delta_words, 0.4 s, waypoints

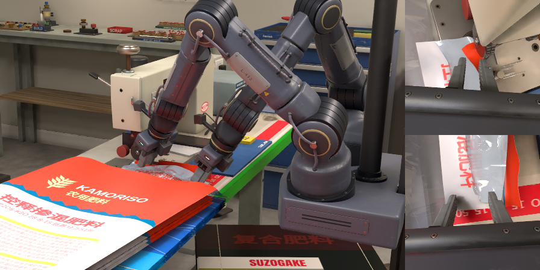R -2 569 1545, -46 86 24, 45 0 89, 49. L -143 552 1651, -32 83 46, 68 -14 72, 20. Base. Camera 586, 1 28 96, 100 -2 0

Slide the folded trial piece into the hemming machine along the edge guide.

R left 1 down 3 away 5 cw 4 L left 2 down 4 away 1 tipnear 1 cw 7 tipleft 3 open 1 B500500500
